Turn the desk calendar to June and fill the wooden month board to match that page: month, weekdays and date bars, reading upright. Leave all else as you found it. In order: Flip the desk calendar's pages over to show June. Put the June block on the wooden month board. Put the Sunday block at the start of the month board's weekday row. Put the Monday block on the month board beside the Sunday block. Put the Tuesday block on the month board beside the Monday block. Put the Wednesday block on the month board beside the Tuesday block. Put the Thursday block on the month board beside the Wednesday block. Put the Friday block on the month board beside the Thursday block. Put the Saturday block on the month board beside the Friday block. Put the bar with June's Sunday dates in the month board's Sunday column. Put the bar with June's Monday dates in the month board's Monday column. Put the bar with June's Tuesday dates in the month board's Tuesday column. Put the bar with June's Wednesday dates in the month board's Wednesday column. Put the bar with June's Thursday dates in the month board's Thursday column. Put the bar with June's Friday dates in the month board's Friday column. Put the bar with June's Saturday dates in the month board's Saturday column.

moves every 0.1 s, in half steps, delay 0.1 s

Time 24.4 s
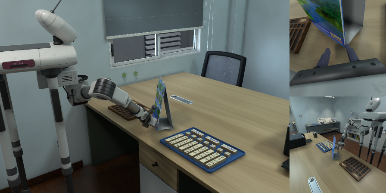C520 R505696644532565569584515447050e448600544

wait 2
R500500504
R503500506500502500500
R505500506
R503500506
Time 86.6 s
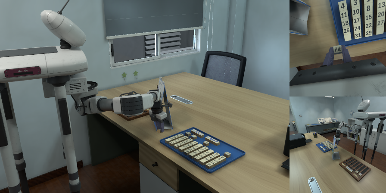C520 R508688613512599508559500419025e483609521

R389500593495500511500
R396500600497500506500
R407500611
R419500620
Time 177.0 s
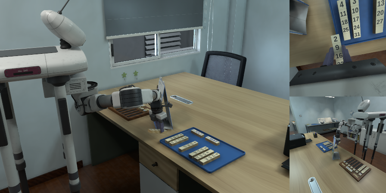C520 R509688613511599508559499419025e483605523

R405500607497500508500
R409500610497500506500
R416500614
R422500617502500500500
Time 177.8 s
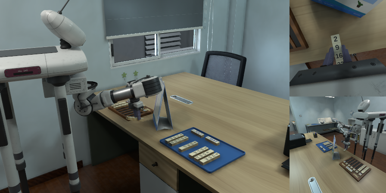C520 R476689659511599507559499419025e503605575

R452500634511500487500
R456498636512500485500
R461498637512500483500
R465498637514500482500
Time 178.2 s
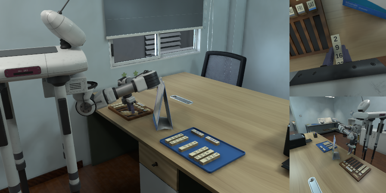C520 R467689687521597515558500419025e500606604

R467498638514500482500
R469498638514500482500
R471498636512498483500
R473498626510500485500
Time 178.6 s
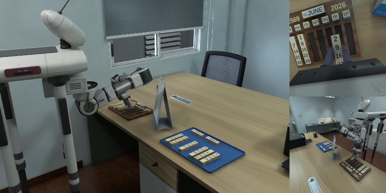C520 R459689714532592523558500419025e489609629

R476498611509500487500
R482504591
R487512568504498496500
R496522539
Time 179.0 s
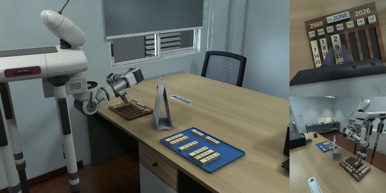C520 R454690734538589526558499419025e478614643

R502526516
R504522504
R502514500
R502508498
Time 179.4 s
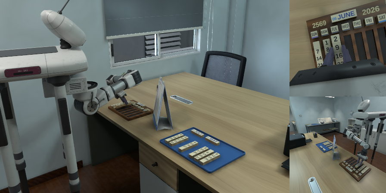C520 R454694736538588527559500419025e477617645

R502506498
R502504500
hold
R500502500
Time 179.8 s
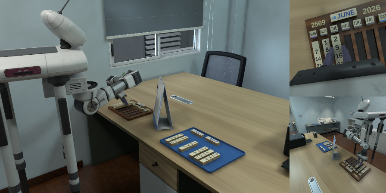C520 R454695736538589527559500419025e477617645

hold
R500502500
hold
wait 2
R500508498
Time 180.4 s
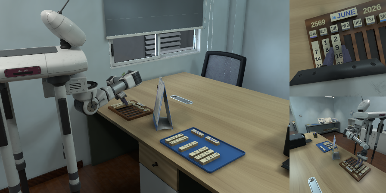C520 R454695736538589527559500419025e477618645

R500516498
R500518500
R498514500
R498512500
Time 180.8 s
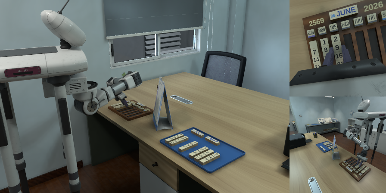C520 R454698735538589527559499419025e477619645

R500510500
R500508500
R500508500
hold
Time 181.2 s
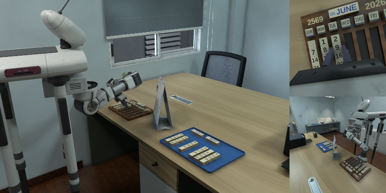C520 R454700735538589527559500419025e477620646

hold
hold
R500502500500500500510
R500502500500500500504
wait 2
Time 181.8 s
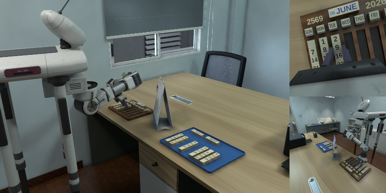C520 R454701735538589527559499419035e477620646

R500492500
R500476500
R503462488
R508456467498500502500
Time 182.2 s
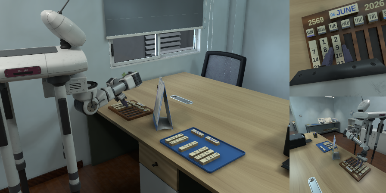C520 R454697735538589527559500419029e477618645

R517460436496500504500
R526470405495500509500
R529482380493502513500
R532490368490502515500
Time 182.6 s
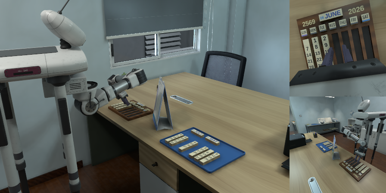C520 R459690717533591525559500419029e488611631

R533494364488500515500
R535496361486500518500
R537498361486500518500e544482372
R537500361488500517500e534484368
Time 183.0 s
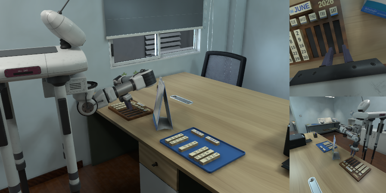C520 R466689690523596517559500419029e500607606

R539500363488500517500
R544500364488500515500
R548500366489500513500
R552500368489500513500
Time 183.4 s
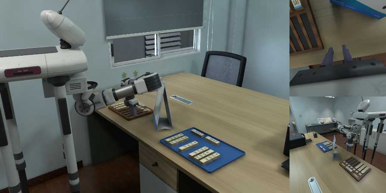C520 R475688662513599510559500419029e503605577

R558500369491500511500
R566500372493500507500
R573500377
R580500383
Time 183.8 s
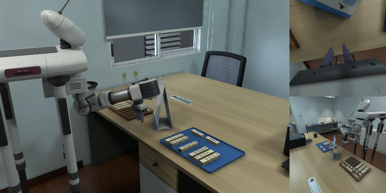C520 R488688637507600505559500419029e497605548

R586502388502500498500
R593502393503500494500
R600500401505500491500
R604500404507500487500
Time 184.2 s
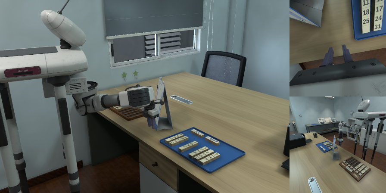C520 R507688616511599508559500419029e485606525

R609502410510502485500
R611502411510502483500
R615502415512500483500
R616502419512500481500
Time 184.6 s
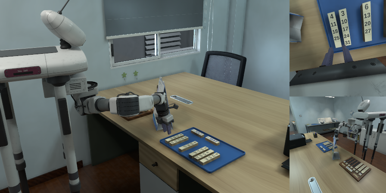C520 R530689598521596516559501419029e474611512

R618502421512500481500
R618500423512500479500
R613502427512500481500
R601506435510500485500
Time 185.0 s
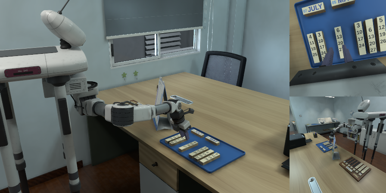C520 R554689583533591524559500419029e470620507

R585512446507500489500
R566520459503500494500
R544528475
R521530490
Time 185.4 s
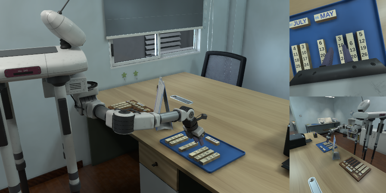C520 R569693574537589528559500419029e472627508

R506524499
R500512500
hold
R500500500
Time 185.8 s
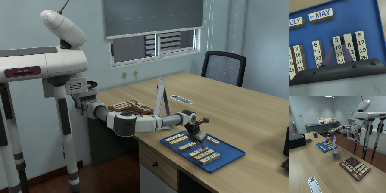C520 R569696574538588528559500419029e473629508

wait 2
R500512500502500500500
R500522500
R500526498
R500520500
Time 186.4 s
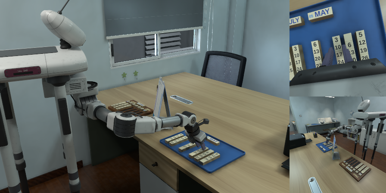C520 R569699574538588528559501419029e473631508

R500516500
R500512500
R500508500
R500506500
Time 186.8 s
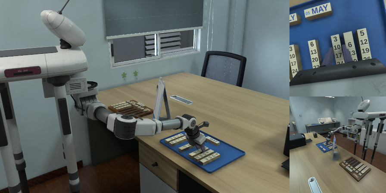C520 R569702574538588528559501419029e473632508

hold
hold
R500500500500500500489
hold
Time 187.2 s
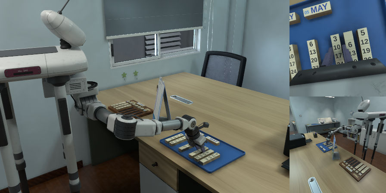C520 R569703574538588528559501419029e473632508

hold
hold
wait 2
R500498500
R500494500500500500504
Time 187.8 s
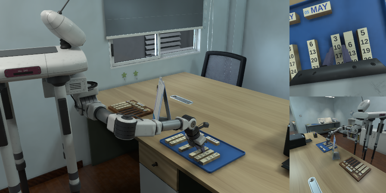C520 R569703574538588528559501419025e473632508

R500484500
R498474502
R485460512
R464450524498500502500
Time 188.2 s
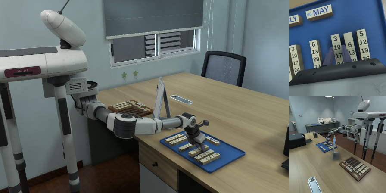C520 R568698575538588528559501419025e472629507

R434452543495500507500
R406464563493500511500
R389478574490500515500
R382486577488500519500
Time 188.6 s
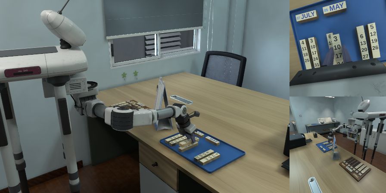C520 R551690585532592524559500419025e470619507

R378492582488500521500
R378496584488500521500
R381498585486500520500
R383498589486500520500
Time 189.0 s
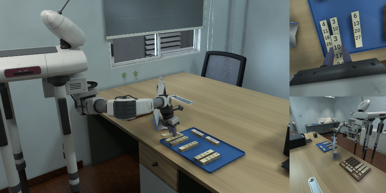C520 R526689601520597515559500419025e476610513

R385498593488500517500
R388498595492500515500
R392500600493500513500e565494583
R399500606495500511500
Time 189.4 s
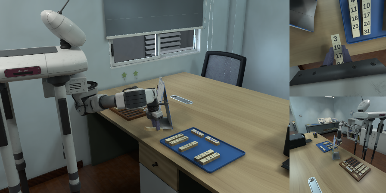C520 R503688619510599507558500419025e487605528

R406500613497500506500
R414500616
R423500621502498500500
R431500626504498496500
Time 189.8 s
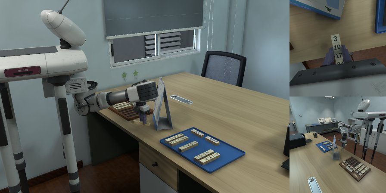C520 R485688642508600505559500419025e500605554

R440500631507500491500
R444500635509500489500
R453500638513500487500
R459500639512500485500
